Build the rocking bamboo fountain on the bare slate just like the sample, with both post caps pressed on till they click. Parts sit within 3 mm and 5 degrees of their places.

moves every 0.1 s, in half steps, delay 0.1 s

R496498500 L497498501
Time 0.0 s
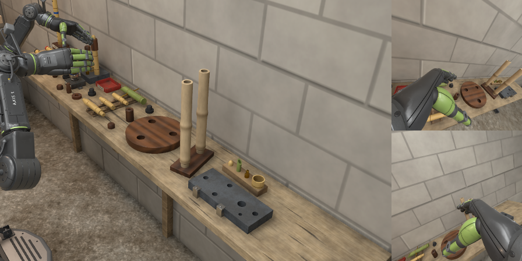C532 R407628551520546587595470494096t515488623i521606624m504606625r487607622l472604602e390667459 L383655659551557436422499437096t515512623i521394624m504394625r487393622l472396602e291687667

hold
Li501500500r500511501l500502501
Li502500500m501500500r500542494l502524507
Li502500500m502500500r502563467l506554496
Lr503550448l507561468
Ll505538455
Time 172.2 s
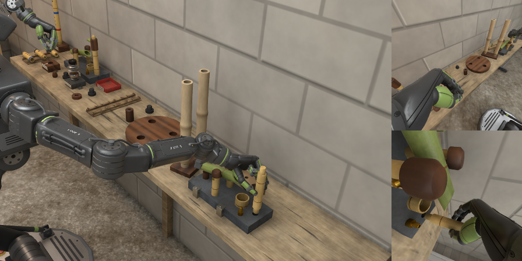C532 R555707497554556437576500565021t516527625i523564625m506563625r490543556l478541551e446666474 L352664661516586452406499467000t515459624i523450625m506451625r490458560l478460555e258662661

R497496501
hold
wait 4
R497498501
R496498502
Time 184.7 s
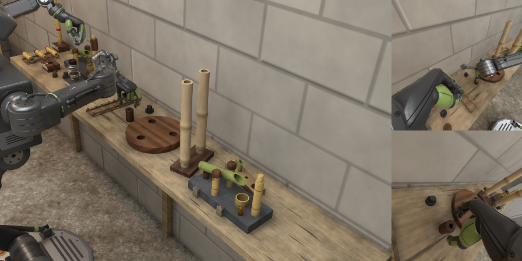C532 R433719652500600500598500478055t515512625i524581625m507581626r490540566l479539560e422664581 L377664682517586452406500467000t515459624i523450625m506451625r490458560l478460555e279647672

hold
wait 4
R500498493
hold
hold
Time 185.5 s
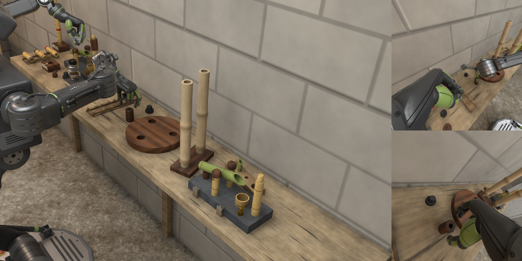C532 R433720651500600500598500478055t515512625i524581625m507581626r490540566l479539560e422664581 L377664682517586452406500467000t515459624i523450625m506451625r490458560l478460555e279647672

hold
R500512496t500506500i500495500m500495500
R503526495
R503534495t500506500i500495500m500495500
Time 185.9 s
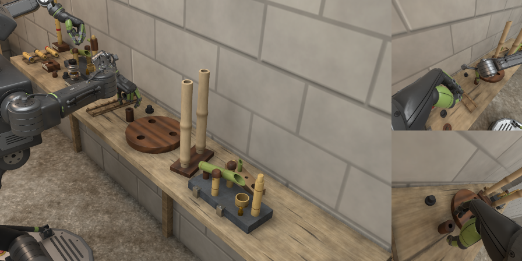C532 R433722651500600500598500478050t515515625i524579626m507579626r490540566l479539560e423666581 L377664682517586452406500467000t515459624i523450625m506451625r490458560l478460555e279647672

R502532497t500505500i500495500m500495500
R499524497i500494500m500495500
R499512497t500504500i500494500m500495500
R498504496t500504500i500494500m500494500
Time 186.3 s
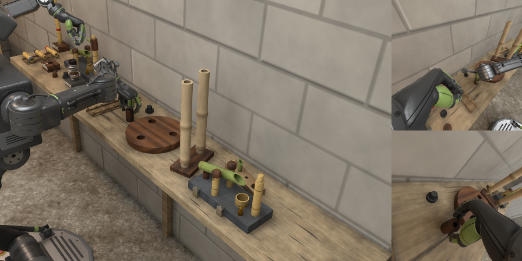C532 R434728651500600500598500478038t515520625i524573626m507573626r490540566l479539560e422668581 L377664682517586452406500467000t515459624i523450625m506451625r490458560l478460555e279647672

Rt500505500i500494500m500494500
R500498496t500500499i500499500m500494500
Rt500503499i499497499m500498499
Rt501511498i499495499m500497498r500500498l500500498
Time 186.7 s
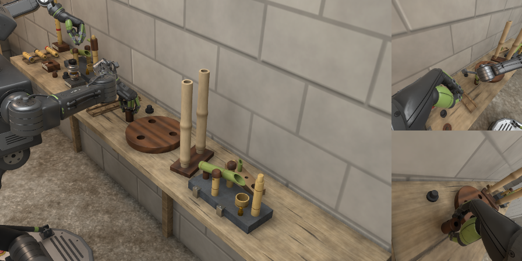C532 R434728651500600500598500478032t515522625i524568626m507567626r490540566l479539560e422669581 L377664682517586452406500467000t515459624i523450625m506451625r490458560l478460555e279647672

Rt502518496i499492498m499495497r500500497
Rt501514497i499494498m499496498l501500497
Ri499493498m500495498r500500497
Ri499492498m500495499r500500497l501500498
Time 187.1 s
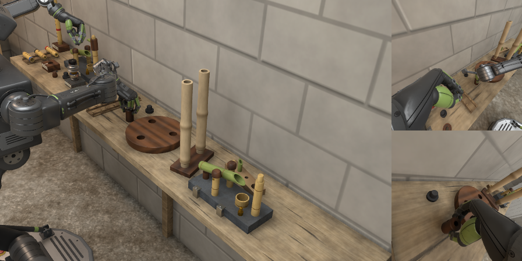C532 R434728651500600500598500478029t515524624i524569625m506567625r490540563l479539557e422669581 L377664682517586452406500467000t515459624i523450625m506451625r490458560l478460555e279647672

Rr500500497l500500498
R499494497
R499476497r500500497l500500498
R500452496
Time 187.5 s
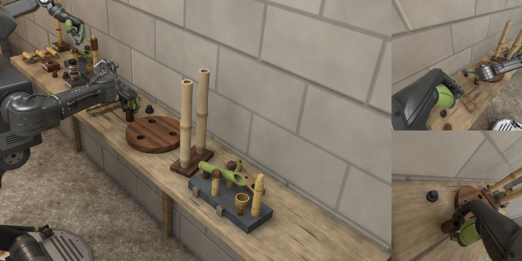C532 R434728651500600500598500478029t515524624i524568625m506567625r490540560l479539555e422669581 L377664682517586452406500467000t515459624i523450625m506451625r490458560l478460555e279647672

R501426491500496500500r500501497l500501498
R500408484500490500500e525446485
R500398472500484500500e536438470
R499392462500480500500r499501499l500501499e541436462
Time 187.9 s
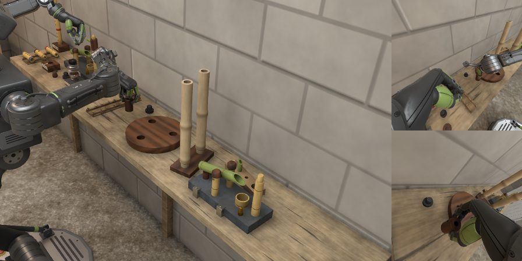C532 R434712649500600500599500483029t515524624i524568625m506567625r490541557l479540552e426661579 L377663682517586452406500467000t515459624i523450625m506451625r490458560l478460555e279646672

R497398450500476500500t501513497e545432452
R498398441500474500500t501515497i498491498m500494498r500501499l500501499e542410441
R499410427500472500500t502516496i498490497m500493497r500502499e538398427
R497418419499472502500t502517496e535408416
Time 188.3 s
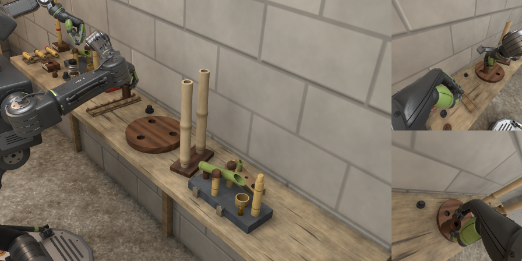C532 R433690638501600500600499501029t514524624i524568625m506567625r490542556l478541551e436645568 L377664682517586452406500467000t515459624i523450625m506451625r490458560l478460555e279646672

R496428412499470502500e533422405
R496440405499468502500i499490498e531438397
R497448398499466502500e533458389
R498456394499466502500
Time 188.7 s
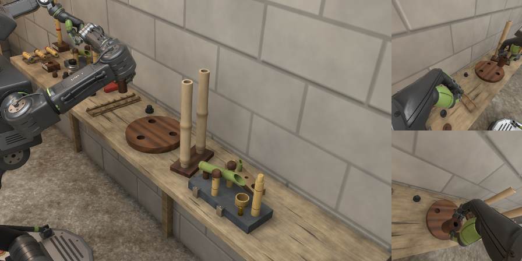C532 R432676619500600501597500524028t514524624i524568625m506566624r490543556l478542551e443628547 L377664682517586452406500467000t515459624i523450625m506451625r490458560l478460555e279647672

R497468391500464500500
R497476391500462500500
R495486395499462502500
R496494400497462501500
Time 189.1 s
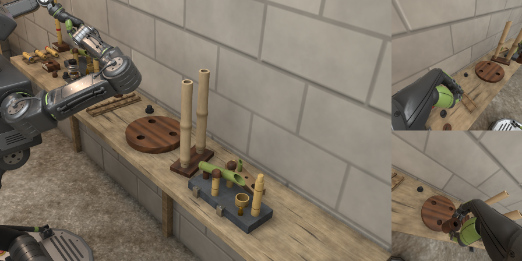C532 R432670596500600501587499549028t514524624i524568625m506566624r490543556l478542551e450626521 L377664682517586452406500467000t515459624i523450625m506451625r490458560l478460555e279647672

R497500419498466499500
R496504435500470500500
R498504457499476502500
R498502476499484502500
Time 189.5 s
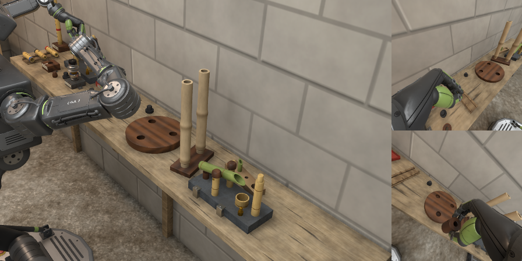C532 R431670579501600501571499570028t514524624i524568625m506566624r490543556l478542551e451635496 L377664682517586452406500467000t515459624i523450625m506451625r490458560l478460555e279647672

R499500490500492500500
hold
hold
hold
hold
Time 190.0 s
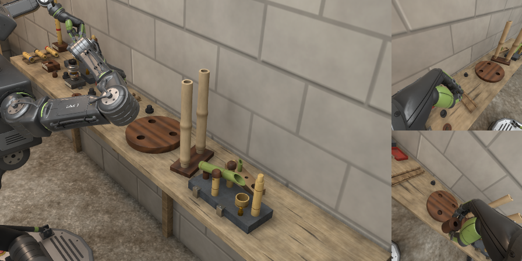C532 R431671578501600500569499573028t514524624i524568625m506566624r490543556l478542551e451636494 L377664682517586452406500467000t515459624i523450625m506451625r490458560l478460555e279647672

hold
B500497500
B499492501
B498486502
Rm500495499 B498479503
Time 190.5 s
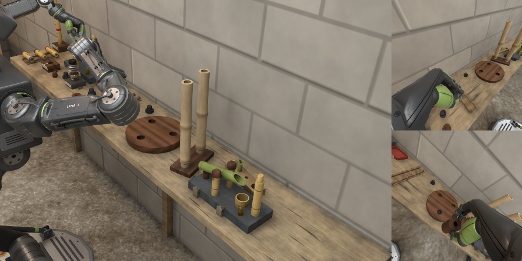C532 R431671577501600500569499573028t514524624i524568625m506566624r490543556l478542551e452636493 L377664681517586452406500466000t515459624i523450625m506451625r490458560l478460555e279647670

B498474504
B497468505
B496463506
B496458506
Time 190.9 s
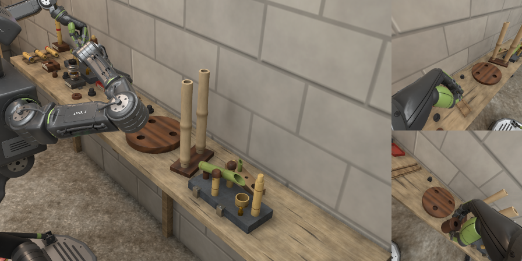C532 R439671567501600500568499574028t514524624i524568626m506567625r490543556l478542551e461636482 L384664669518586452406500465000t515459624i523450625m506451625r490458560l478460555e286646657

B496453507
B496449507
B495445508
R502498497 B495442509
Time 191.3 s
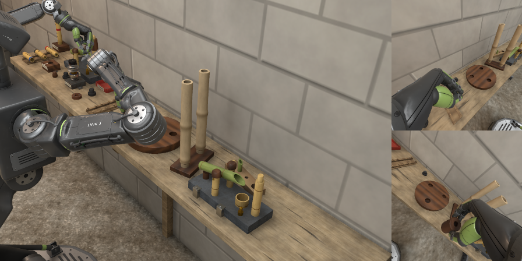C532 R450671553501600500566499575028t514524624i524568626m506567625r490543556l478542551e471636471 L392664655518586452407500463000t515459624i523450625m506451625r490458560l478460555e293646644

B495438509
B494434510
B494432510
B494430510
